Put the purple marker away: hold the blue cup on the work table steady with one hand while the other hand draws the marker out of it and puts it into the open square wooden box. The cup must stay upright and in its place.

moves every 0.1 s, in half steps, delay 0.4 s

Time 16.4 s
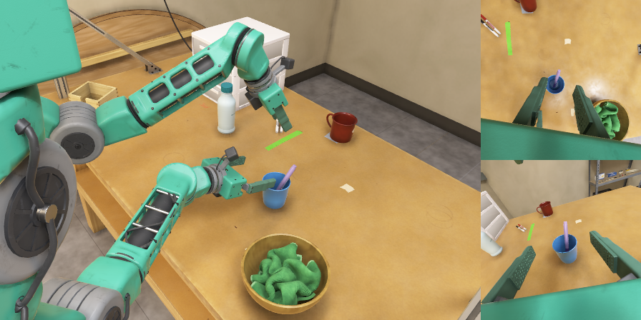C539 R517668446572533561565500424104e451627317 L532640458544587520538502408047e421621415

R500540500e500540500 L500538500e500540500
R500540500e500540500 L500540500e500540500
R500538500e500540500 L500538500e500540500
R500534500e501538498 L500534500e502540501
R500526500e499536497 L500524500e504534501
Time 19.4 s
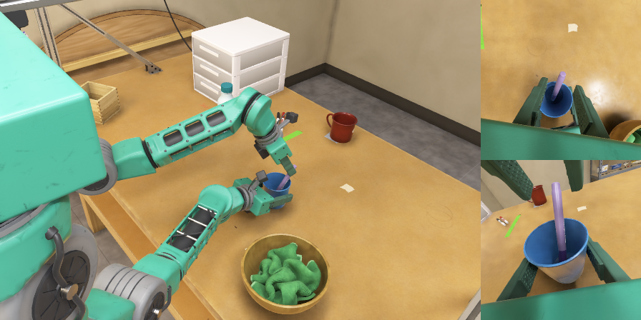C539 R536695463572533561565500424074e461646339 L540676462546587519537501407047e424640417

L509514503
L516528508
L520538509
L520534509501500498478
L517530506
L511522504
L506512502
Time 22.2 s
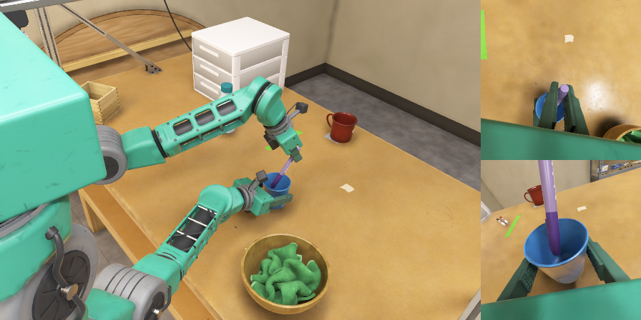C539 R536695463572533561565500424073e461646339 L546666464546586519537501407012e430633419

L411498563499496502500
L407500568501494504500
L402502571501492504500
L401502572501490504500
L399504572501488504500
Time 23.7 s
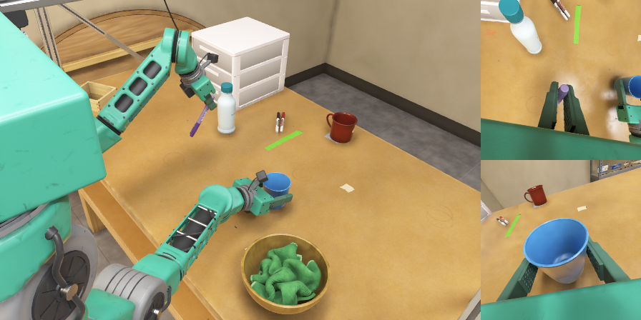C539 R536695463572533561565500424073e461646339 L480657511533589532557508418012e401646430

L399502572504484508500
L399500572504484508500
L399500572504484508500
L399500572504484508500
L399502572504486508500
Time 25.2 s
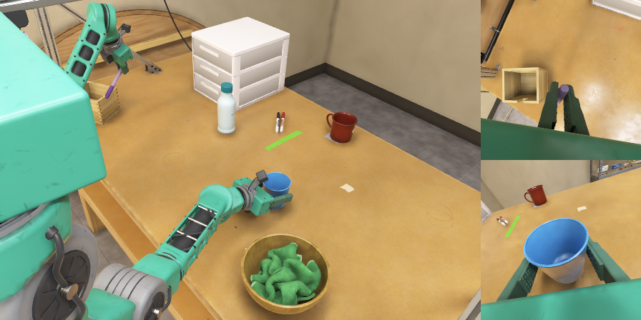C539 R536695463572533561565500424073e460646339 L400658567502590544580525446012e382635454

L465500526
L483500513502500501500
hold
hold
hold
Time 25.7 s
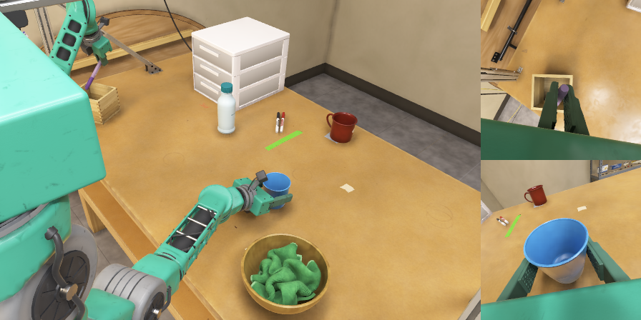C539 R536695463572533561565500424073e460646339 L381659580499589545582527449012e376628461

hold
L487516506
L475538510
L476562508
L488576504
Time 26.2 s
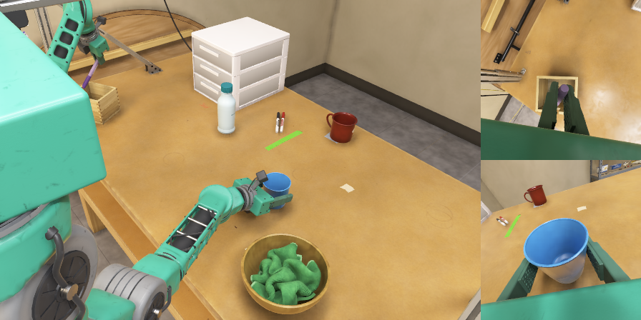C539 R536695463572533561565500424073e461646339 L380659581499589546582527449012e376628461

L497578501
L500570500
L500554500
L500546500
L500536500
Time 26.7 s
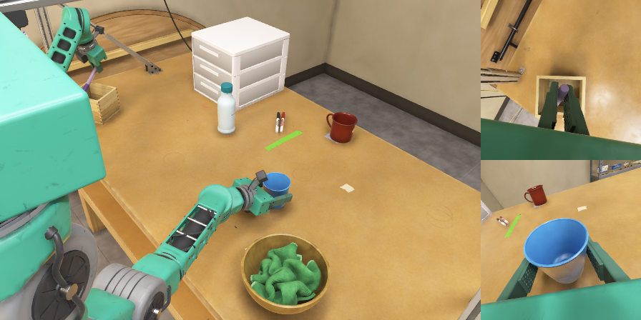C539 R536695463572533561565500424073e460646339 L376672583499589546582527449012e374631460

L501526498500500500522
L500512500
L500506500
hold
hold
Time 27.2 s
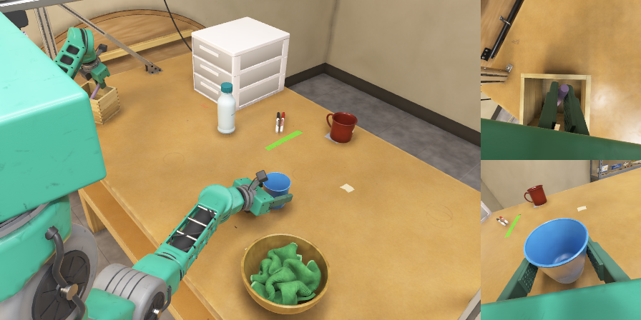C539 R536695463572533561565500424073e461646339 L376685583499589546582527449012e374633459

hold
hold
L500502500
hold
hold
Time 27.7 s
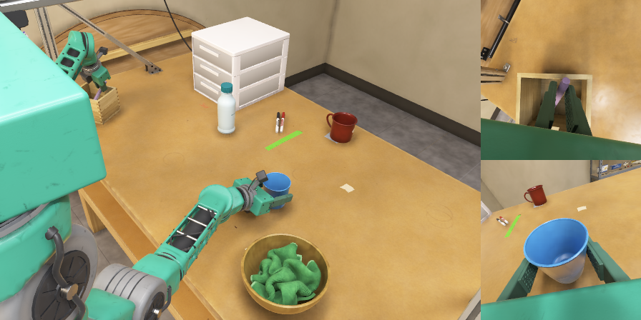C539 R536695463572533561565500424073e461646339 L376686583499589546582527449025e374633459

hold
R500500500500500500531 L500482494
L499462485500500500536
L499440480
R498500499 L500428477
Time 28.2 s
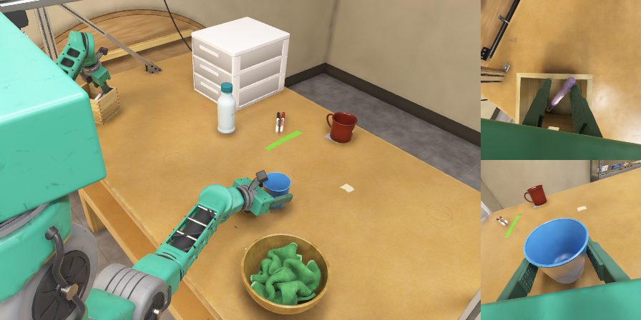C539 R536695463572533561565500424073e461646339 L376686583499589546582527449034e374633459

R489494490 L502418477
R476486478 L501418479
R459480466 L499420480
R449472458 L500424483
R448464455 L500438487
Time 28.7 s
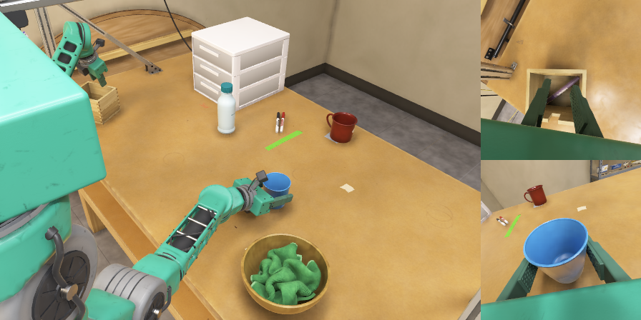C539 R536695462572533561565500424081e460646338 L376673578499589546582527449042e374635456

R450460456 L501456492
R453456459500500500500 L499478496
R457454465
R469460474
R481472482 L502500501
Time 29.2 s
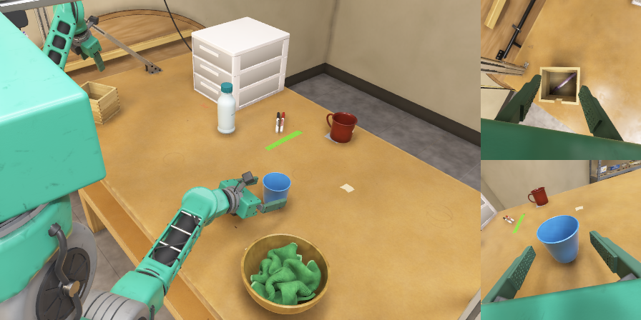C539 R524688453572533561565500424104e454646323 L376654574499589546582527449070e374632457

R490484492
hold
hold
hold
hold
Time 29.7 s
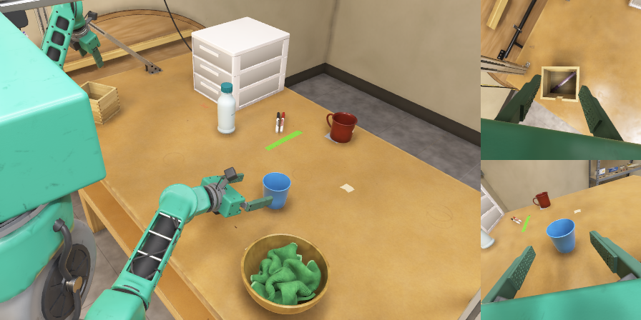C539 R516678445571533562565500424104e451645314 L376652574499589546582527449070e374632457

hold
hold
hold
hold
hold
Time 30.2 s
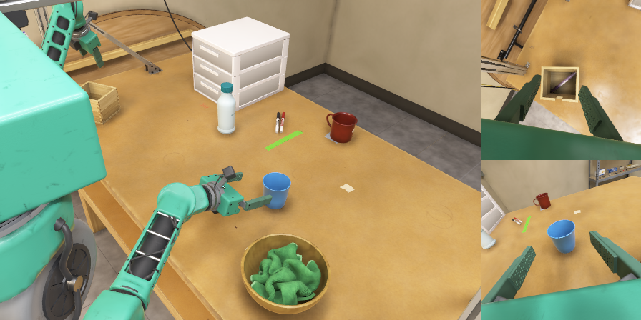C539 R516678445572533561565500424104e451645314 L376652574499589546582527449070e374632457

hold
hold
hold
hold
hold
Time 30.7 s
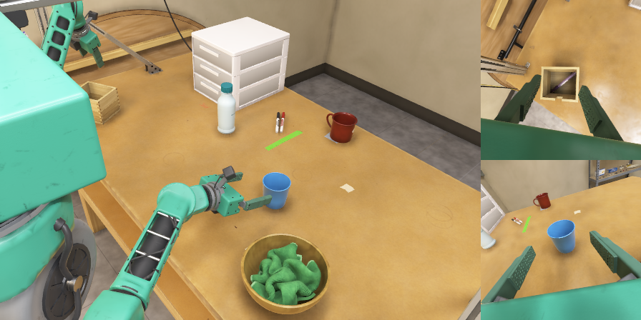C539 R516678445572533561565500424104e451645314 L376652574499589546582527449070e374632457

done
